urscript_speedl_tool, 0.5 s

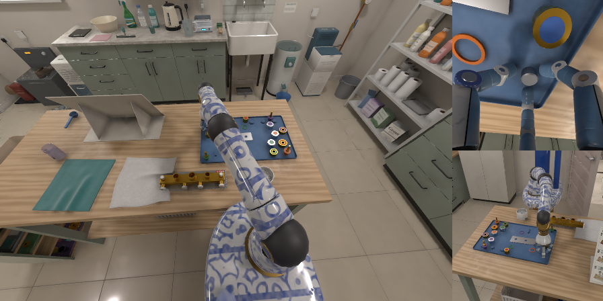R -103 687 677, -4 99 9, -98 -6 20, 34, tips 0 -25 146, 22 13 146, -22 13 146. Base. Head -4 54. Camera 1588, 0 81 59, 100 0 0

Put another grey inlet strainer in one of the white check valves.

speedl(in_tool([0.002, 0.000, 0.001, 0.00, 0.00, -0.02]), a=5)
rq_move(222)
set_thumb([0.000, 0.010, 0.000])
set_index([-0.009, -0.004, 0.000])
set_middle([0.009, -0.007, 0.000])
set_base([0.000, 0.000, 0.000])
set_head([0.00, 0.00])
